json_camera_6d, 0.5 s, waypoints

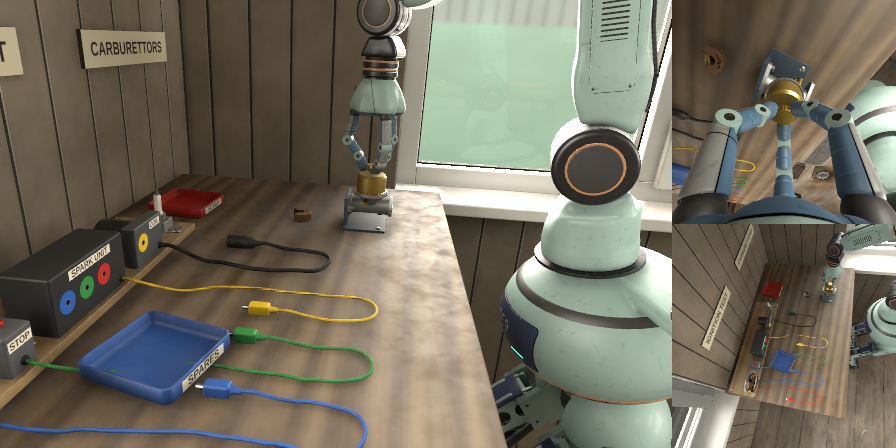R 67 -109 881, -5 93 36, 97 12 -19, 17, tips 0 -16 147, 15 8 146, -15 8 146. Base. Camera 325, 4 -93 -36
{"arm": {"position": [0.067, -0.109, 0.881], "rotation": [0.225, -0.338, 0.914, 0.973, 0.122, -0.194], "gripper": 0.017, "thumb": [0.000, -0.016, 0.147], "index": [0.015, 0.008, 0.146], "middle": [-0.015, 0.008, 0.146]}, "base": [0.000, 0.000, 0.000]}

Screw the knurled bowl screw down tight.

{"arm": {"position": [0.067, -0.109, 0.881], "rotation": [-0.294, -0.352, 0.889, 0.955, -0.064, 0.291], "gripper": 0.024, "thumb": [0.000, -0.021, 0.147], "index": [0.019, 0.011, 0.146], "middle": [-0.018, 0.011, 0.147]}, "base": [0.000, 0.000, 0.000]}
